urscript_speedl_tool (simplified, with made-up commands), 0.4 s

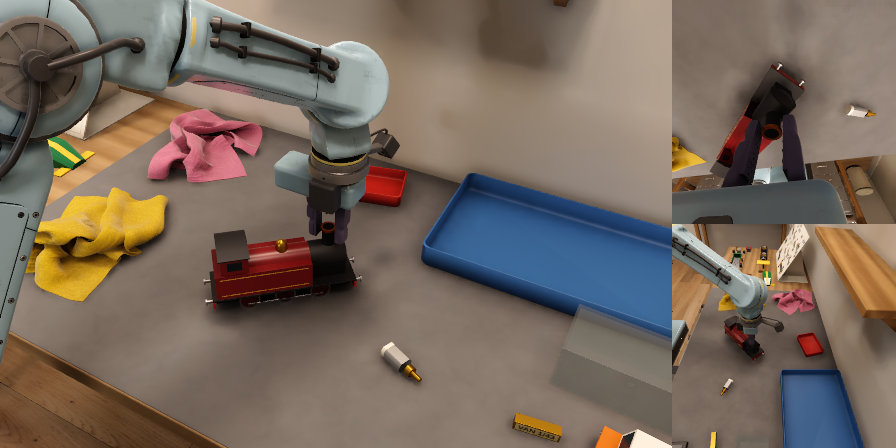R 11 464 577, 0 100 0, 88 0 -47, 25. Base. Camera 563, 1 62 79, 100 -2 0

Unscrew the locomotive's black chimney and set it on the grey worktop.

speedl(in_tool([0.000, -0.006, 0.002, 0.00, 0.00, 0.00]), a=5)
rq_move(168)
set_base([0.000, 0.000, 0.000])
